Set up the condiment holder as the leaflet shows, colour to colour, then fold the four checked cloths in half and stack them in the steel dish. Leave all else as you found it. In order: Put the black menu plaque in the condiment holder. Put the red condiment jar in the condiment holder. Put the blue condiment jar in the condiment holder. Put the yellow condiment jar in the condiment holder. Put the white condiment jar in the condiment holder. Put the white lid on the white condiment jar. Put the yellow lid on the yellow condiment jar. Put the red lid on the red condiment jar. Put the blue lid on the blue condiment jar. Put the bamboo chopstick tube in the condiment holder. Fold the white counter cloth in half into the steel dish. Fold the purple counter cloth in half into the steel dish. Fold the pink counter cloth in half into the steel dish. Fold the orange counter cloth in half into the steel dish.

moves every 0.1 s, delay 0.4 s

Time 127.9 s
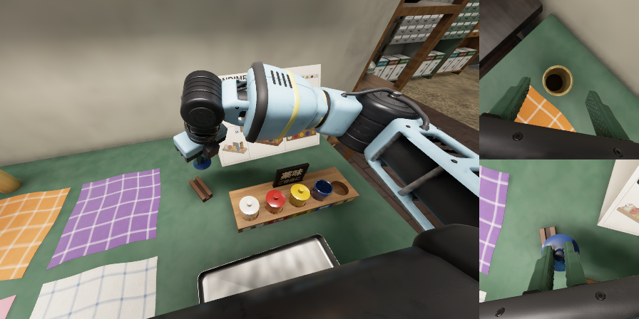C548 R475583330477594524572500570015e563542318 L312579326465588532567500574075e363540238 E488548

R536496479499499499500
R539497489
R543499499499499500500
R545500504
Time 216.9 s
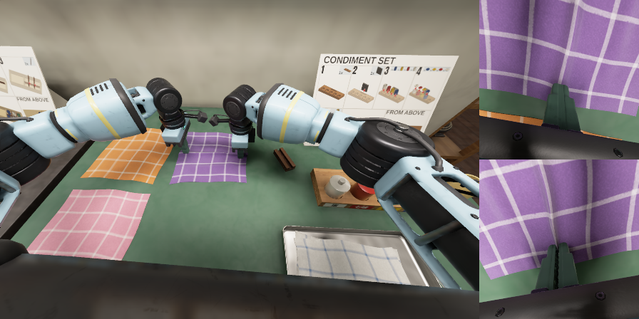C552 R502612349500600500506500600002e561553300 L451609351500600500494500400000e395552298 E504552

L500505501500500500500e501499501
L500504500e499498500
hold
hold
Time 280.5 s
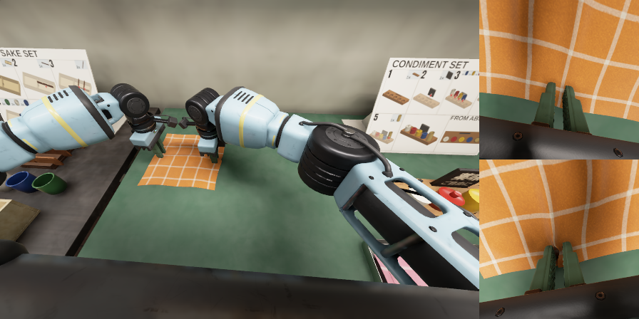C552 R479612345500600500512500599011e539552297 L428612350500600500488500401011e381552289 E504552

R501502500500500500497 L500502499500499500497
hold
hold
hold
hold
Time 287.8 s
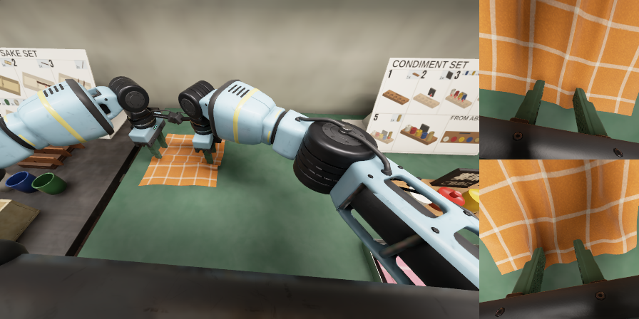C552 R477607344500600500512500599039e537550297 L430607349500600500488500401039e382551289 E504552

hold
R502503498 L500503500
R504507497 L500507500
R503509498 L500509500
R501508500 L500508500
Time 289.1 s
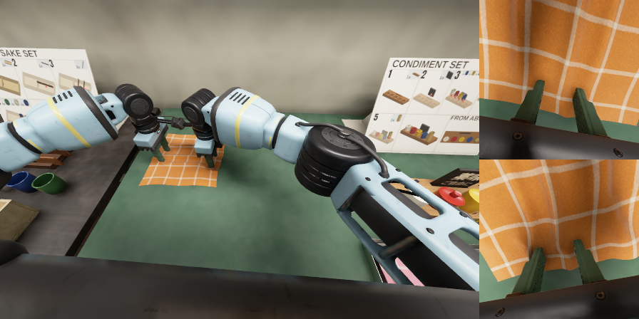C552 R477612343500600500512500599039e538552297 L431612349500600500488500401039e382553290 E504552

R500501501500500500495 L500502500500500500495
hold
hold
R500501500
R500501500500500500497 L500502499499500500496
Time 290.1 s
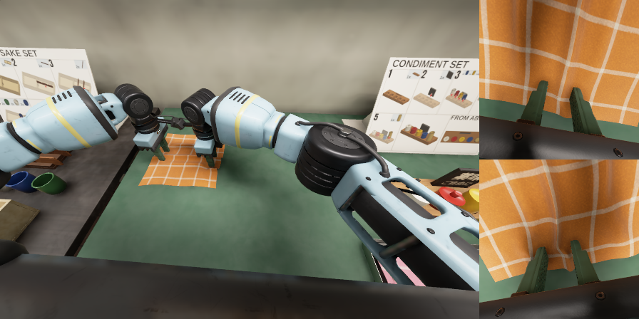C552 R477612343500600500512500599032e538552297 L431612349500600500488500401031e382553289 E504552

L500502499499500500500
hold
R500501500500500500496 L500502500499500500495
hold
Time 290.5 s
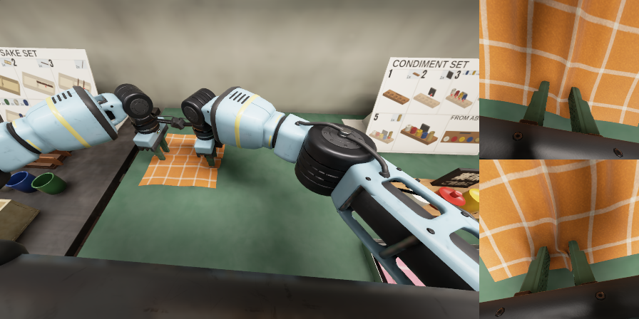C552 R477612343500600500512500599027e538552297 L431612349500600501488501401027e382553289 E504552

hold
hold
R500501500500500500496 L500502499500500500497
L500502499500500500497
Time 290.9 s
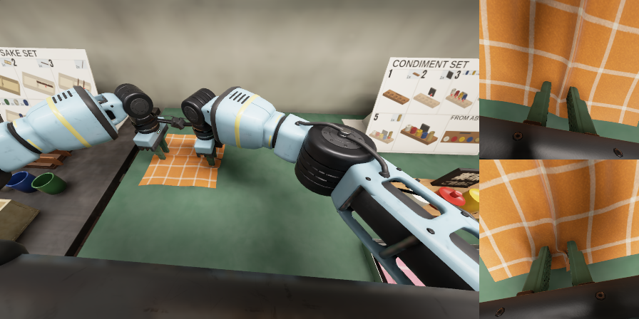C552 R477612343500600500512500599023e538552297 L431612349500600500488500401022e382553290 E504552

hold
hold
R500501500500500500495 L499502499499500500495
hold
hold
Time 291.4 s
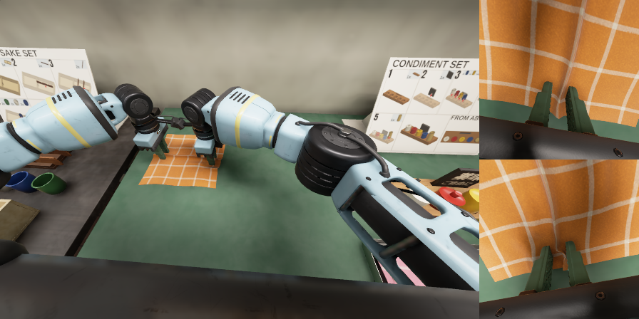C552 R477612343500600500512500599019e538552297 L431612349500600501488501401020e382553289 E504552

hold
R500501501500500500497 L500502499500500500496
hold
R500501500
hold
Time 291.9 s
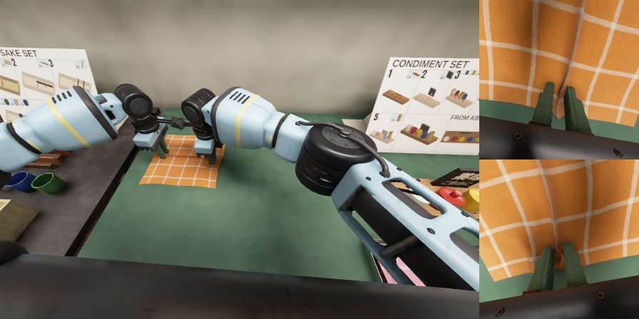C552 R477612343500600500512500599015e538552297 L431612349500600500488500401015e382553289 E504552

R500501500500500500496 L500502500499500500496
hold
L499502500499500500503
hold
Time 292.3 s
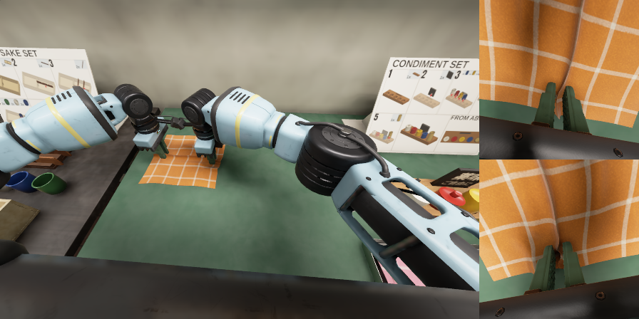C552 R477612343500600500512500599012e538552297 L431612349500600501488501401011e382553289 E504552

hold
R500501500500500500497 L500502500500500501497
hold
L500502500500500500497
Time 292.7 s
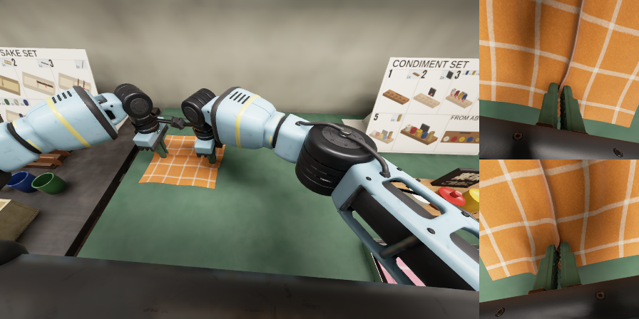C552 R477612343500600500512500599006e538552297 L431612349500600500488500401007e382553289 E504552

hold
R500501501500500500497
L500502500500500500504
hold
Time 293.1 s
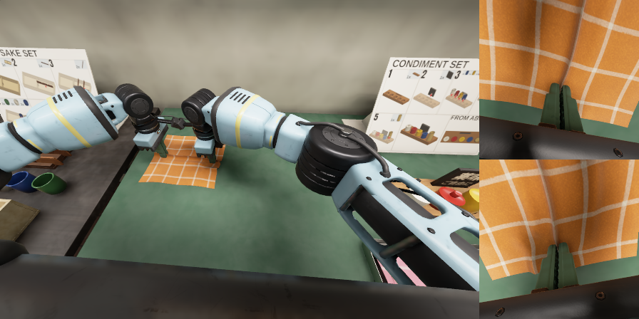C552 R477612343500600500512500599002e538552297 L431612349500600500488500401002e382553290 E504552

R500501500500500500504
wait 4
R500497501 L500498501e500495501
R500492501 L500493501
R500486500 L500486500
R501482499 L500482499
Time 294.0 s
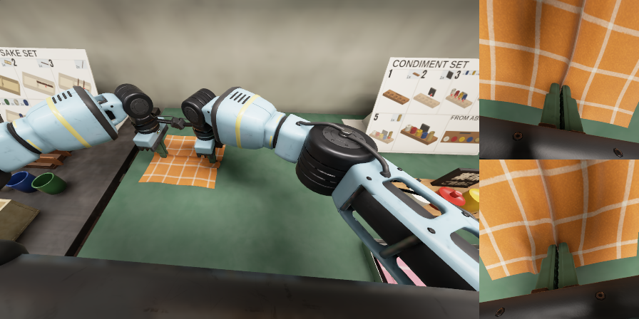C552 R477612343500600500512500599002e538552297 L431612349500600500488500401002e382553289 E504552

R501480500 L501480500
R501480501 L502480500
R502481500 L502480500
R502481500 L501480501
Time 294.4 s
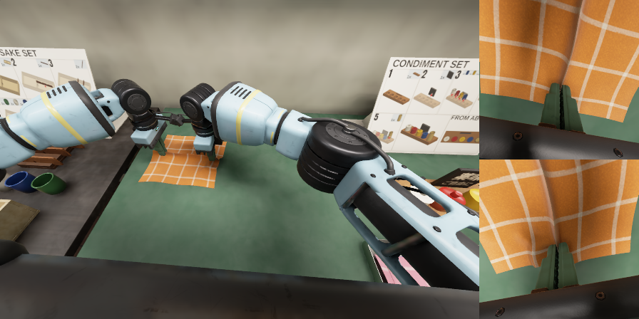C552 R478607343500600500512500599002e538550297 L431608349500600500488500401002e382551289 E504552

R502480500 L502480500
R502481500 L502481500
R503481500e504487501 L503481500
R503481500e503486501 L504481500
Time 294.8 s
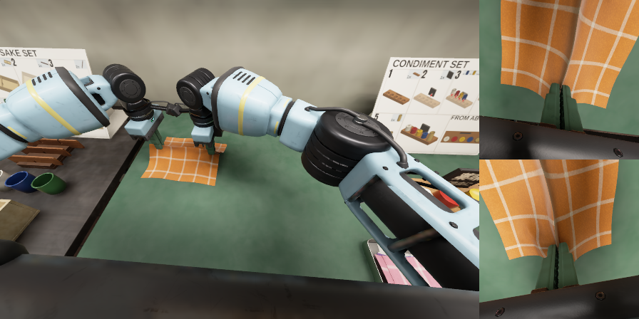C552 R478599343500600500512500599002e540546298 L432599349500600500488500401002e382547290 E504552

R504481500 L505481500
R504482500 L505481500
R505481500 L505482500
R506481500 L505481500
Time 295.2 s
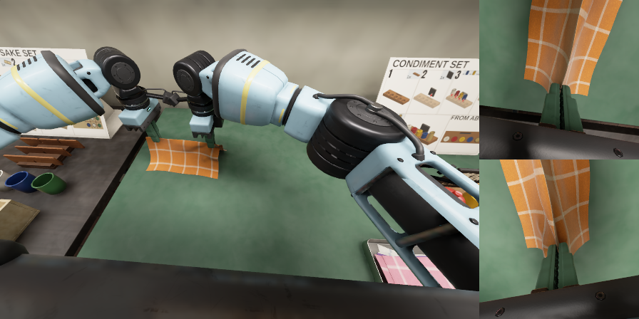C552 R479590343500600500512500599002e541542298 L433591349500600500488500401002e383544291 E504552

R506482500 L506481500
R506481500 L506481500e504489503
R506481499 L506481500
R505482499 L505482499
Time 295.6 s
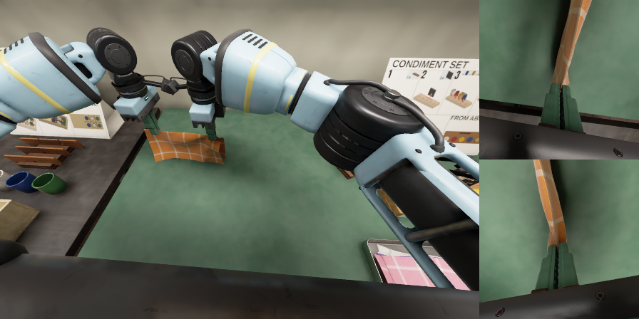C552 R481582343500600500511500599002e543537299 L435583349500600500488500401002e384541292 E504552

R504485500 L505485499
R504490500 L503490500
R502495500 L502495500
hold
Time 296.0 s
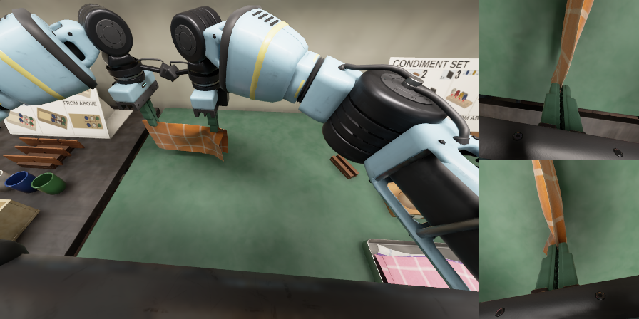C552 R483574343500600500511500599002e545533299 L438574349500600500488500401002e386537294 E504552

L500500500
hold
hold
hold
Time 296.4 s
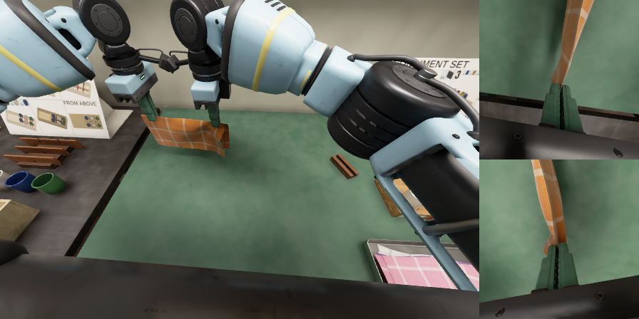C552 R485570343500600500511500599002e546531299 L439570349500600500488500401002e387535294 E504552

hold
hold
hold
hold
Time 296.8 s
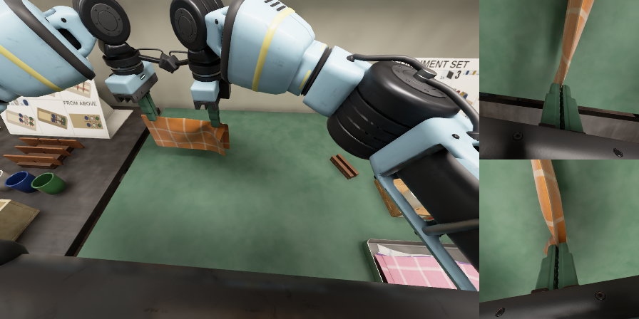C552 R485570343500600500511500599002e546531299 L439570349500600500488500401002e387535294 E504552

hold
hold
hold
B497497500
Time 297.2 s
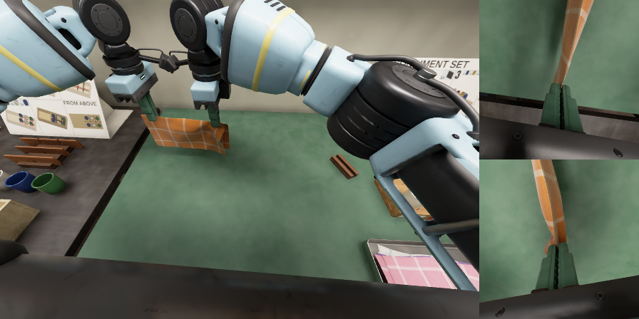C552 R485570343500600500511500599002e546531299 L439570349500600500488500401002e387535294 E504552

B494493500
B490489500
B485485500
R501499500 B481480500
B478476500
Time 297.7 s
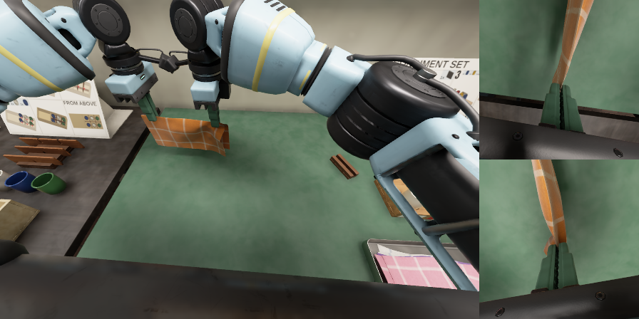C552 R485570343500600500511500599002e546531299 L439570349500600500488500401002e388535294 E504552

B476473500
B473470500
B470468500
B467466500
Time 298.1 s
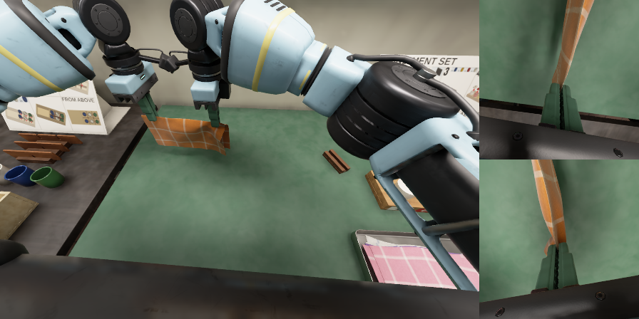C552 R485570343500600500511500599002e546531299 L439570349500600500488500401002e388535294 E504552

B466464500
B466462501
B465462501
B465462500
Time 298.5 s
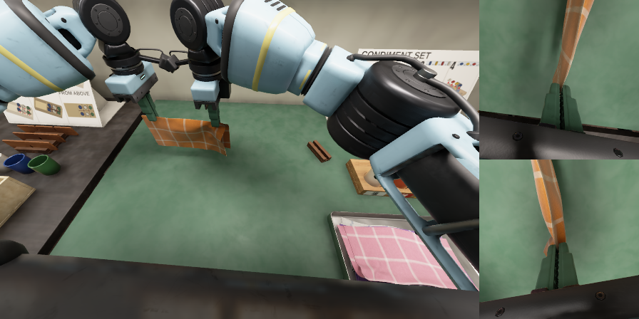C552 R485570343500600500511500599002e546531299 L439570348500600500488500401002e388535294 E504552

B465462500
B465463500
B467465500
B469467500
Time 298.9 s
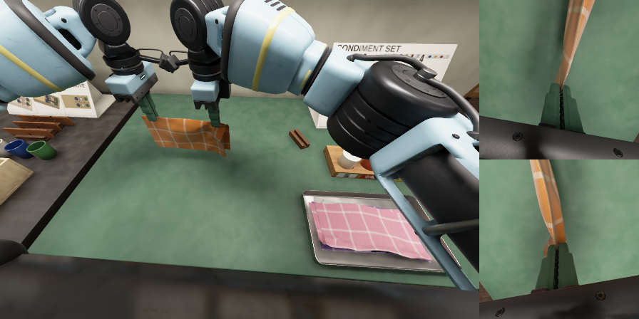C552 R485570343500600500511500599002e548531297 L439570349500600500488500401002e389535292 E504552

B471469500
B474472500
B477475500
B480479500
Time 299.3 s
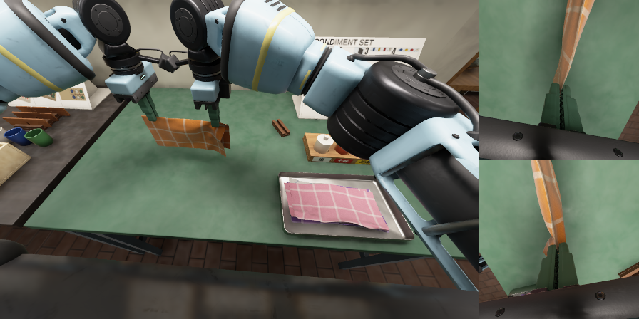C552 R485570343500600500511500599002e545531299 L439570349500600500488500401002e387535295 E504552

B484483500
B488487500
B492491500
B496495500
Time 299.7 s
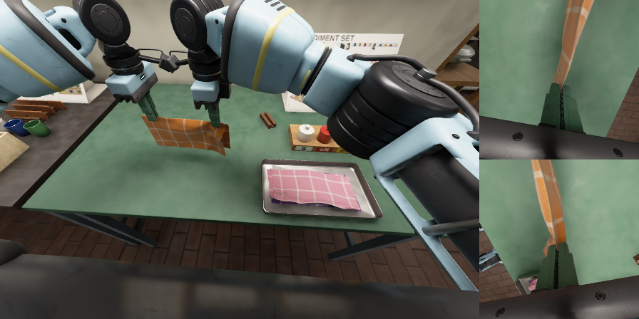C552 R485570343500600500511500599002e547531298 L439570349500600500488500401002e388535293 E504552

hold
hold
hold
hold
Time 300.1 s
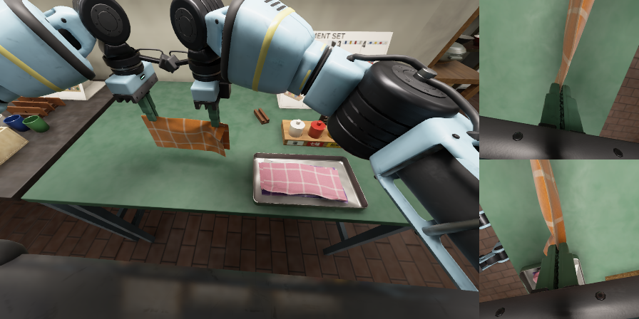C552 R485570343500600500511500599002e546531299 L439570349500600500488500401002e388535294 E504552

hold
hold
hold
hold
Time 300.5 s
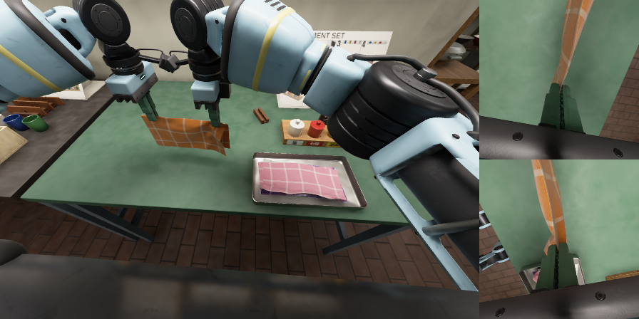C552 R485570343500600500511500599002e546531299 L439570349500600500488500401002e388535294 E504552

R508500500 L508500499
R517500499 L517500499
R528500499 L528500498
R534500498 L534500498
R537500498 L537500497
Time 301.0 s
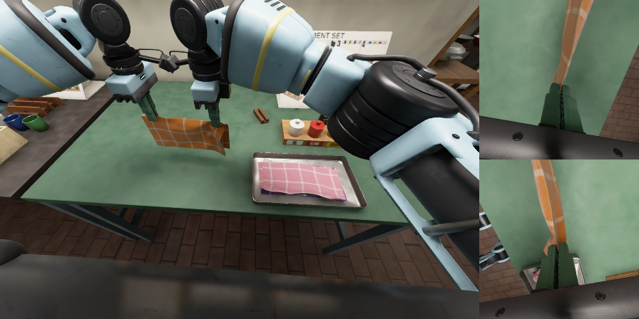C552 R485570343500600500511500599002e546531299 L439570349500600500488500401002e387535294 E504552

R538500498 L537500497500499500500
R538500498e537500498 L537500497e523496511
R537500498500499500500e538494495 L538500497
R537500498e536492494 L538499497
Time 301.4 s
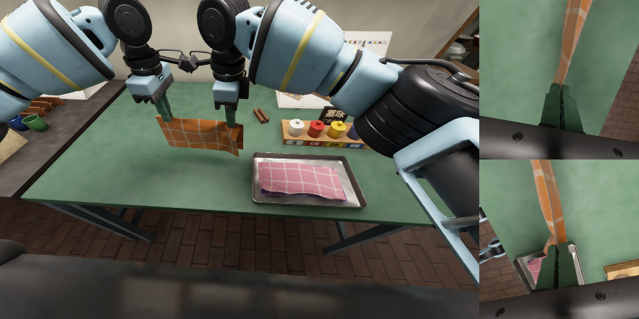C552 R497570342500600500511500599002e557532301 L452570348500600500488500401002e393535298 E504552

R537500498e534496493 L537499497
R538501498e531500493 L537500497
R537498499e530498491 L537499498
R538500498 L537500497500499500500
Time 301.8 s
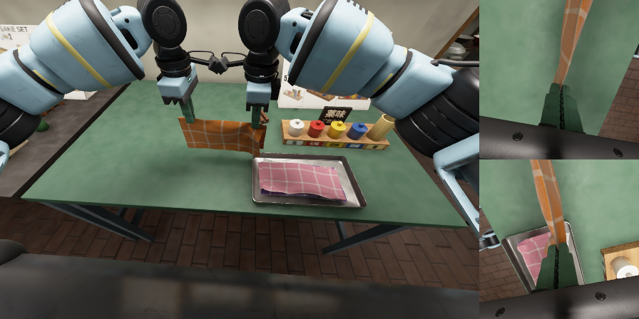C552 R513570341499600500511500599002e574533300 L468570346500600500489500401002e404534304 E504552

R538500498 L537501497
R537500498499500499500 L537501497
R537500498 L538500498
R537500498 L537499498
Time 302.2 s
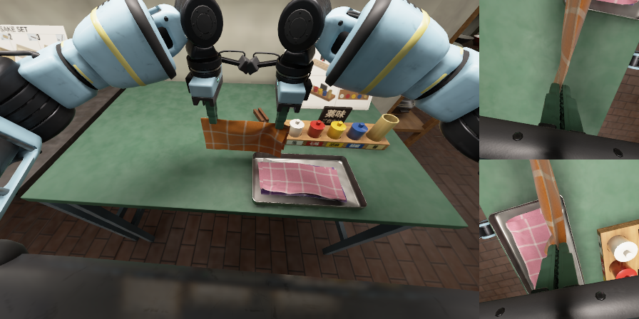C552 R530570340499600500511500599002e588532296 L484570345500600500489500401002e417533308 E504552

R538500498500499500500 L537499497
R538500498 L537500497501499500500
R537500498e523498484 L538500497
R537500498 L538500497
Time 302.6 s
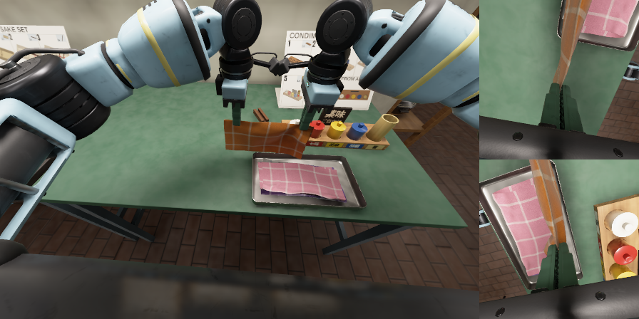C552 R546570339500600500511500599002e600533291 L500571344500600499490499401002e431533310 E504552

R536499498 L536500497
R530500498 L529500498
R521500499 L521499499
R511500500500500499500 L510500500
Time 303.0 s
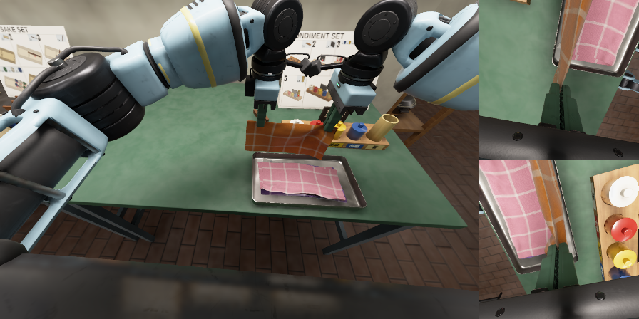C552 R560571338500600500509500600002e611534284 L514571343500600500491500400002e447532309 E504552

R503500500 L503500500
hold
hold
hold
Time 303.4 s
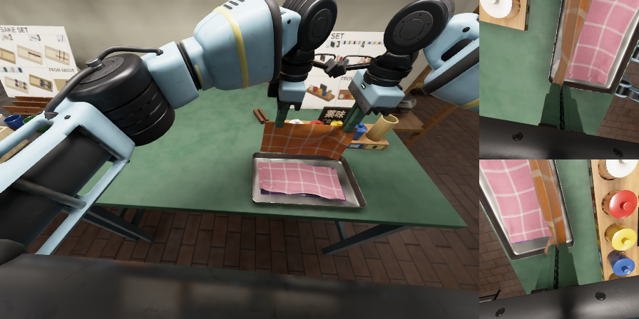C552 R573571337499600500509500600002e618534279 L527571342500600500491500400002e461531306 E504552

hold
hold
hold
hold
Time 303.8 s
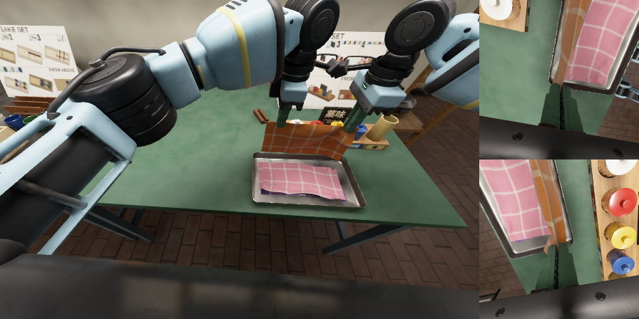C552 R574571337500600500510500600002e618534278 L528571342500600500490500400002e462531305 E504552

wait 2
R500503500 L500503500e498499500
R500507499 L500507500e496500500
R500511498 L500511499
R500513497501501500500 L500513497500501500500
R499515494 L499515495501501500500
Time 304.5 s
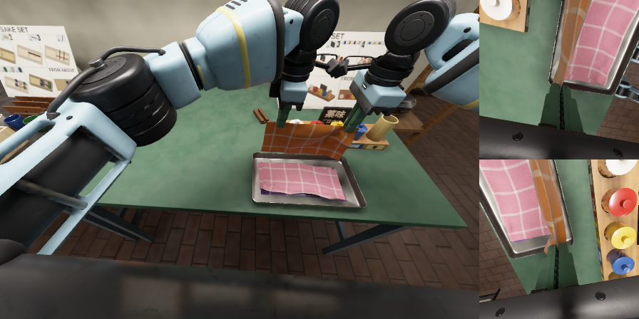C552 R574571337500600500510500600002e618534278 L528571342500600500490500400002e462531305 E504552

R499513492502500500500 L499513493502500499500
R499511490504500500500 L499512490503500499500
R499510489505500500500 L499510489504500500500
R500509489505500500500 L499510488505500500500
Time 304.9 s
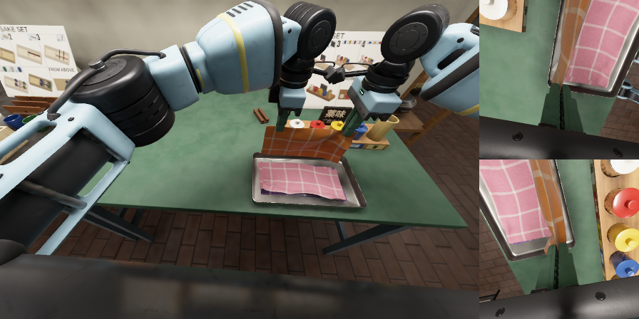C552 R574574336500600500510500599002e619536278 L528574341500600500490500401002e460532306 E504552

R500509489505500500500 L499510488505500499500
R499510489505500500500e510501488 L499510489505500499500
R499510489505500500500 L499509489506500500500
R499509489506500500500 L499509489506500500500
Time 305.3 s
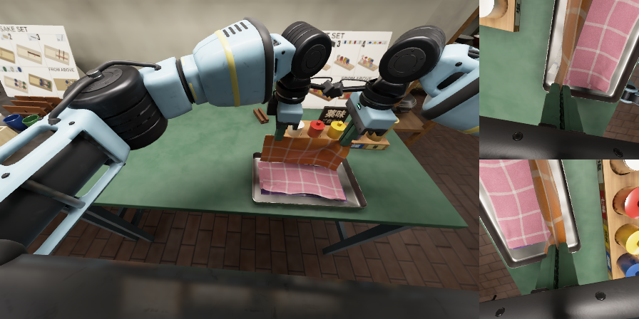C552 R573579333501600504510496599002e623539274 L528579338501600504490504401002e456535307 E504552

R499510489506500499500 L500510489505500499500
R499509489505500499500 L499510489505500499500
R499510489505500500500 L499510490505500500500
R499510489505499500500 L499510490505500500500
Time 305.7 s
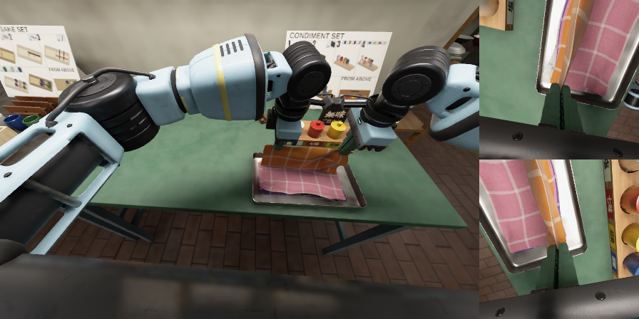C552 R573584328501599513511487599002e627540269 L527584332501599513490513401002e451537308 E504552

R500510489505500500500 L500510489505500500500
R499510490505500500500 L499510489505500499500
R499510490505500499500 L499511490505500499500
R499510490505500499500 L499511490505500500500e500500500
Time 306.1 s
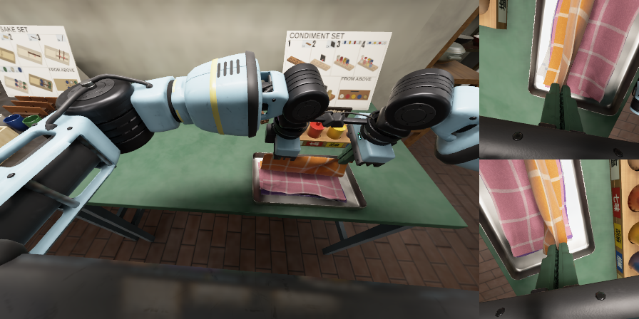C552 R572588323502598521510479597002e631542264 L527588328502598521490521403002e449539309 E504552

R499510490505500500500 L499510490505500500500
R499510490505500500500 L499510490505500499500
R500511489505500500500 L499511490504500499500
R499511490505500500500 L499511490505500500500
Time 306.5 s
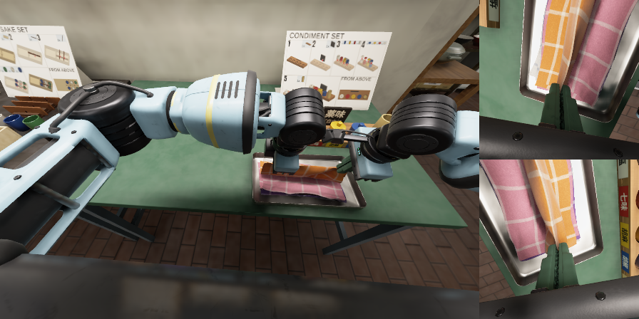C552 R572592319503596528510472596002e633545260 L527592324503596528490528404002e447541309 E504552

R499511490505500499500 L499511489505500500500
R499510490505500499500 L499511490505500500500
R499510490505500500500 L499510490504500500500
R499511490504500500500 L500511490504500500500
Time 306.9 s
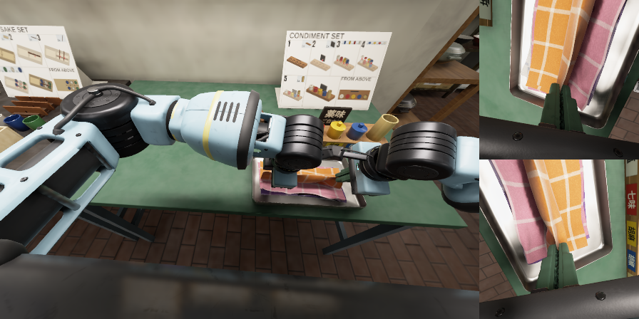C552 R572597314503593536510464593002e636547255 L526597319504593535491536407002e447542309 E504552

R500511490504500500500 L500511490504500499500
R500509492503500500500 L499509492503500499500
R499506495502500500500 L499506495502500500500
R499503498
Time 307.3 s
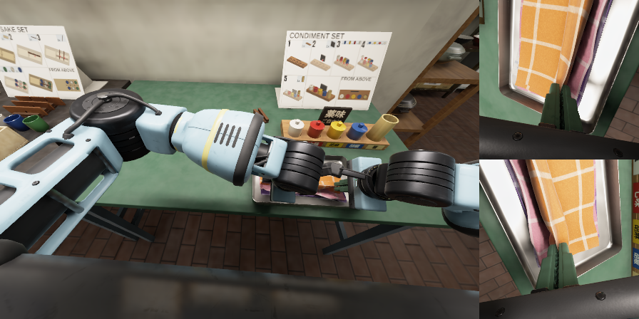C552 R571602310504590542509457590002e637549252 L526602314504591542491542410002e449544309 E504552

R500501499 L500501499
hold
hold
R500497502 L500497503
